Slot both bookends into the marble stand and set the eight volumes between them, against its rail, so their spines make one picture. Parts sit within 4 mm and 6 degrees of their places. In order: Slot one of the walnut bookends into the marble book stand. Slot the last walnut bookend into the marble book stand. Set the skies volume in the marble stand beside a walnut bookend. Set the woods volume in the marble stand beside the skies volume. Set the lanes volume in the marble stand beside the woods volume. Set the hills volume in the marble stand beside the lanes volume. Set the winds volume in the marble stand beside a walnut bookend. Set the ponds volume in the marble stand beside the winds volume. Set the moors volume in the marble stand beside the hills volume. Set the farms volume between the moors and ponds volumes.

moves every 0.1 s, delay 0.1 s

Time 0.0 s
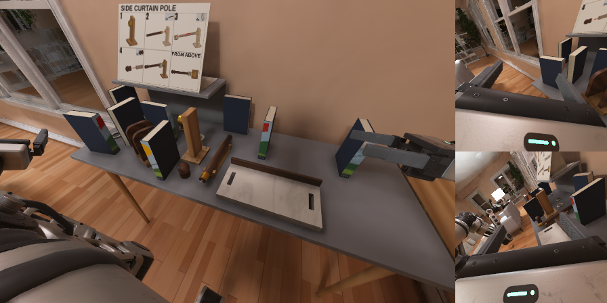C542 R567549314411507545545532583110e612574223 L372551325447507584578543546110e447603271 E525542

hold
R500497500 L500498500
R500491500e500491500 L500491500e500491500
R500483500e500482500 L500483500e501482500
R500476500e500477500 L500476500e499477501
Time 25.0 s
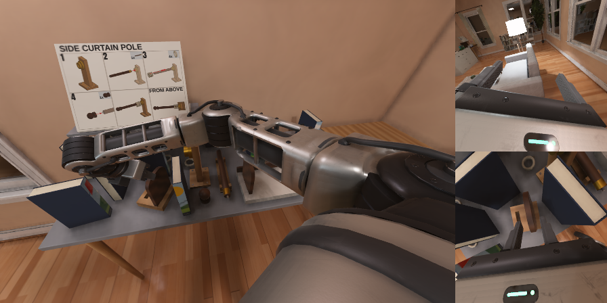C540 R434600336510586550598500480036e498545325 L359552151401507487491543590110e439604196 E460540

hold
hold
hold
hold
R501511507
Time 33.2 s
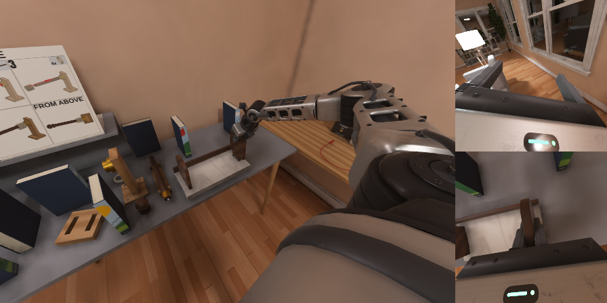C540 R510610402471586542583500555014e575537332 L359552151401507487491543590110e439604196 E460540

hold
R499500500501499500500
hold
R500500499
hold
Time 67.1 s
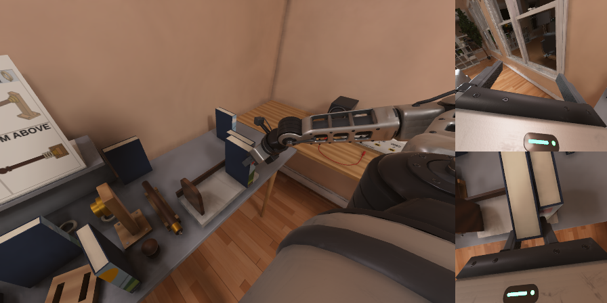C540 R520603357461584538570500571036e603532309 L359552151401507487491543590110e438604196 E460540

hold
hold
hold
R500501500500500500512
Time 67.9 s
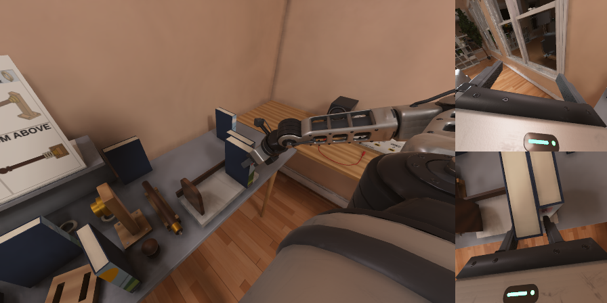C540 R520603357461584539570499571048e603532309 L359552151401507487491543590110e438604196 E460540

R510501490
R515502485499500499500
R516503484e512499482
R512503489499500500500
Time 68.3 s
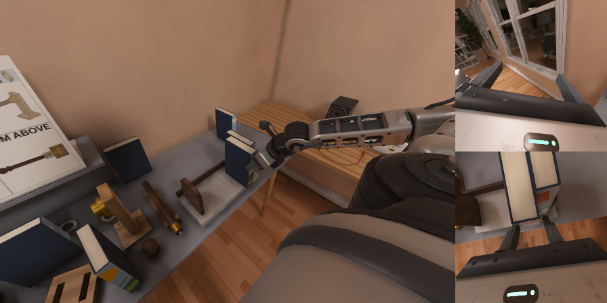C540 R525604352462585538570499571048e606531303 L359552151401507487491543590110e438604196 E460540

R506502495
hold
hold
R500500500500500500465
hold
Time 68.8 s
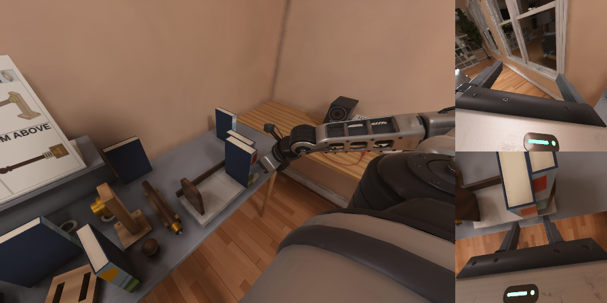C540 R527605351462584537570500572048e608531301 L359552151401507487491543590110e438604196 E460540

hold
hold
R498500503
R494500507
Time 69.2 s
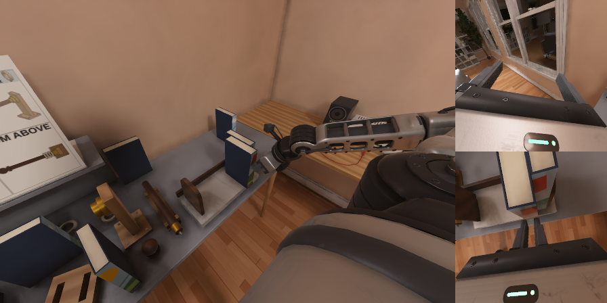C540 R527605351462584538570500572013e607531301 L359552151401507487491543590110e438604196 E460540

R490500510
R488499511
R488500512
R490500511
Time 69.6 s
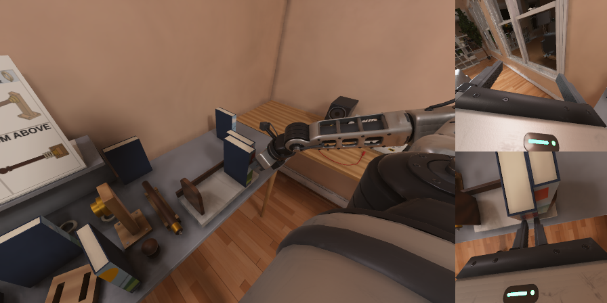C540 R523605355462585537570500571013e604532307 L359552151401507487491543590110e438604196 E460540

R492500509
R493499507
R495500505
R497500503
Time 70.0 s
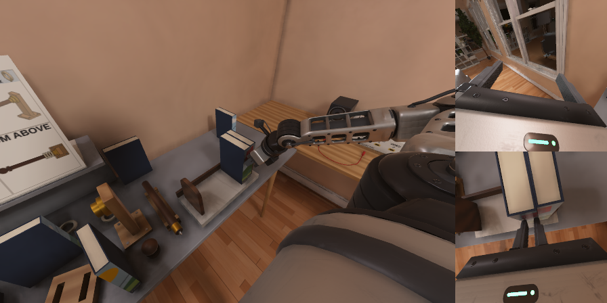C540 R519605358462585537570500571013e602532310 L359552151401507487491543590110e438604196 E460540

hold
hold
R504493495500500500540
R509485490500500500540
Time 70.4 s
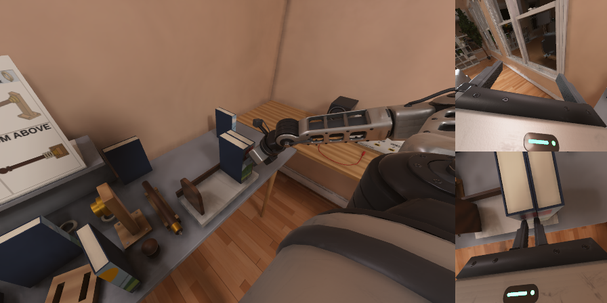C540 R520604358462585537570500571031e602532309 L359552151401507487491543590110e438604196 E460540

R508472491500500500523
R504461496
R501455499
R500455500e504502494
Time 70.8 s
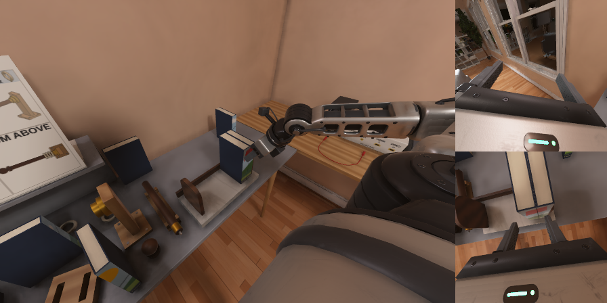C540 R522589356462585537570500571054e607531303 L359552151401507487491543590110e438604196 E460540

R500462500e502504497
R500472500e501503499
R499486500
R499495500
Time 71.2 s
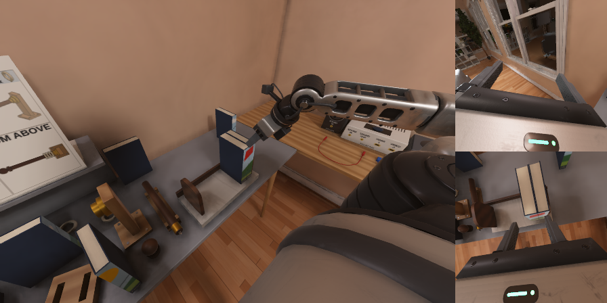C540 R522576355462585537570500571054e607532302 L359552151401507487491543590110e439604196 E460540

hold
hold
B501500502
B509500511
B523501528
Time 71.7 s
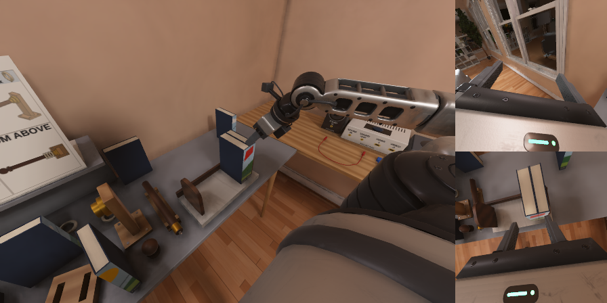C540 R522576356462585537570500571054e606532303 L359552151401507487491543590110e438604196 E460540

L499501501 B537502545
R496502502 L498501501 B544502555
B543502554
B534501542
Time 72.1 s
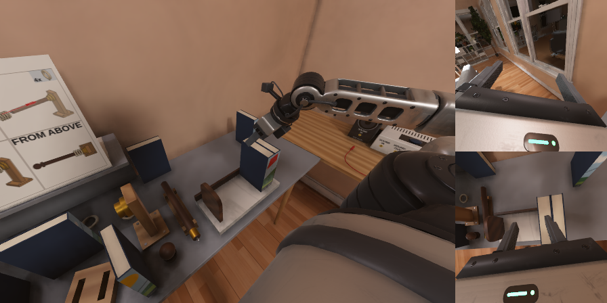C540 R522577355462585537570500571054e604532306 L359552150401507487491543590110e438604196 E460540

B519500523
R503499499 L501500499
L502499499
hold
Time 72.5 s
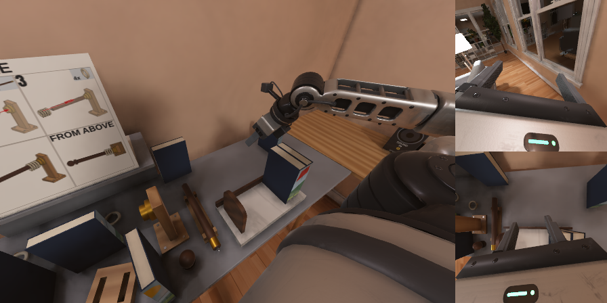C540 R522577356462585537570500571054e607532302 L359552150401507487491543590110e439604196 E460540

R499500500
hold
hold
R498500499500499500520
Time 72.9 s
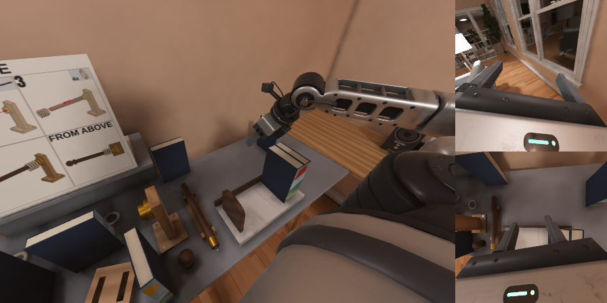C540 R522576355462585537570500571054e607532302 L359552151401507487491543590110e439604196 E460540

R488500494500496500500
R476500487500491500500
R464500481501486499500
R456500477501483499500
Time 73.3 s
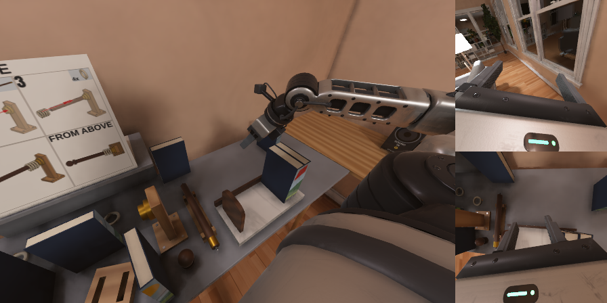C540 R513576351458585533561499579060e603532308 L359552151401507487491543590110e439604196 E460540

R453500475501482500500
R453500474501482500500
R453500474501482500500
R452500474501482500500
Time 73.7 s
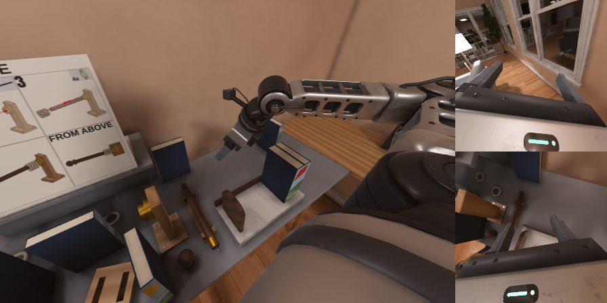C540 R493576339452585522538497593074e591532322 L359552151401507487491543590110e439604196 E460540

R453500475501481500500e460498531
R453500474501481500500e457497528 Le500500500
R454500474501482500500e454498525
R454501474501482500500e453499521
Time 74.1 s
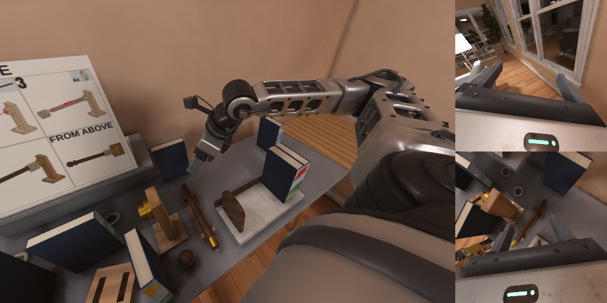C540 R470577327448585508508496600074e573531334 L359552151401507487491543590110e439604196 E460540

R454502475501482500500
R454505475501482500500
R455508475501481501500
R456510475501481501500
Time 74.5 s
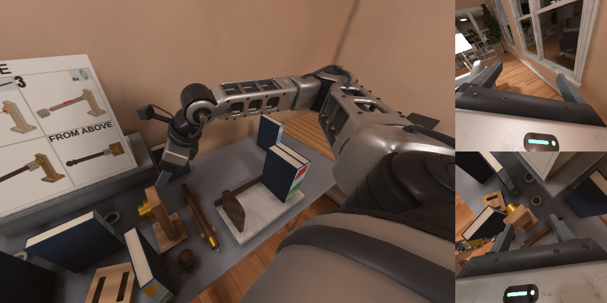C540 R451579316447585494480494598074e551532340 L359552151401507487491543590110e439604196 E460540

R456513475501482501500
R456515475501482501500e450505499
R457516475501482501500e453506496
R459514477502483501500
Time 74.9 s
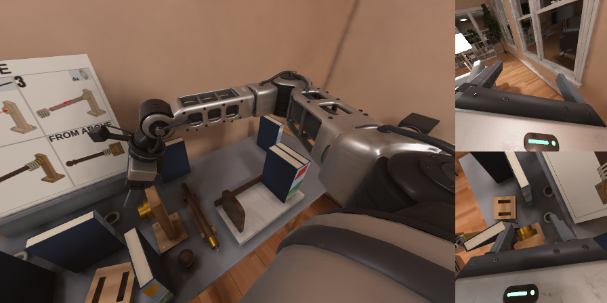C540 R434585306449585483458493590074e530535339 L359552151401507487491543590110e439604196 E460540

R466513480501486501500
R474510485501489501500
R486505493500494501500
R496501498500498500500
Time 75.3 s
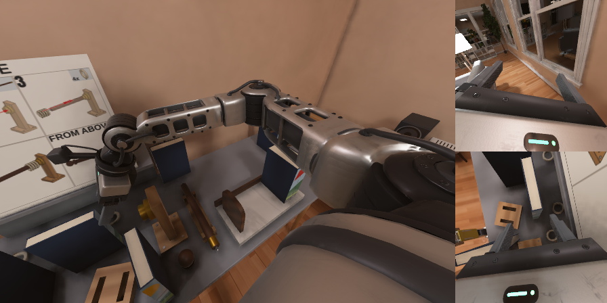C540 R423589300452585476444491582074e518538336 L359552151401507487491543590110e439604196 E460540

hold
hold
hold
R496508498
R491517496
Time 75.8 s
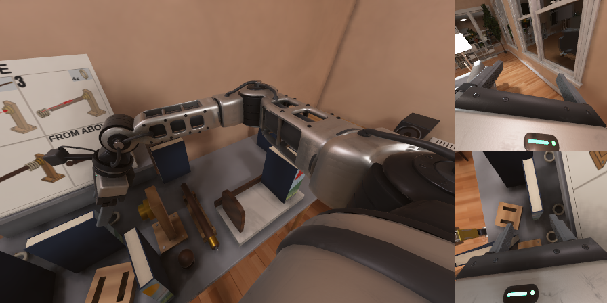C540 R423589300452585476444491582074e517539336 L359552151401507487491543590110e439604196 E460540

R487524494
R486526494
R486526493
R487524494
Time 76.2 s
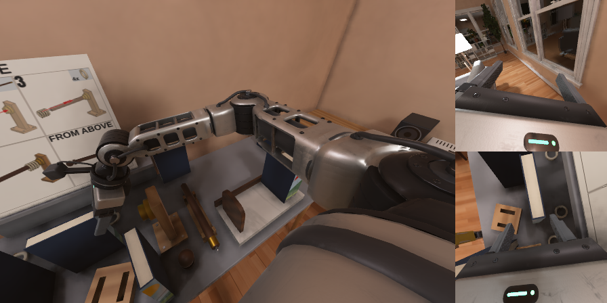C540 R418599297452585476443491582074e511545332 L359552151401507487491543590110e439604196 E460540

R488521495
R490517495
R494509497
hold
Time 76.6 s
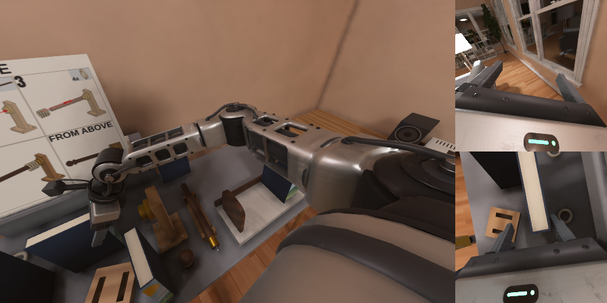C540 R413608295453585476443491582074e507549329 L359552151401507487491543590110e439604196 E460540

hold
R500500500500500501460
R500500500500500500460
R501500500500500500460
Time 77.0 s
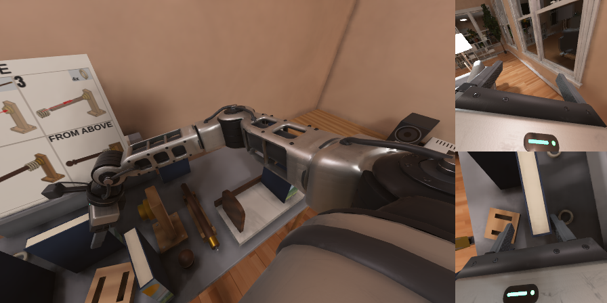C540 R413608295452584476444491582041e507549329 L359552151401507487491543590110e439604196 E460540

R500500500500500500460
hold
hold
hold
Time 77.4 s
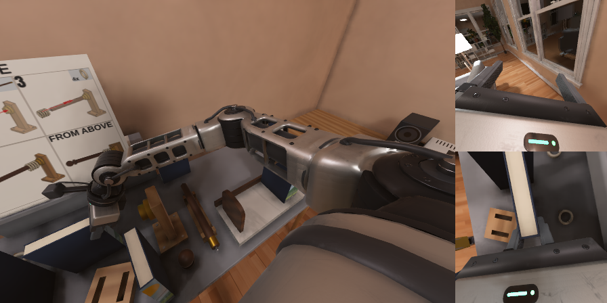C540 R413608295452584476444491582028e507549329 L359552151401507487491543590110e439604196 E460540

hold
R500487500
R500473500
R498455500
R500446500
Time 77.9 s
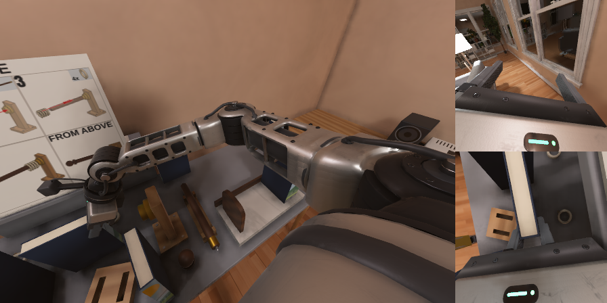C540 R413599295453585477443491582028e507544331 L359552151401507487491543590110e439604196 E460540

R499441500
R499442500
R499442499e501469501
R500442500
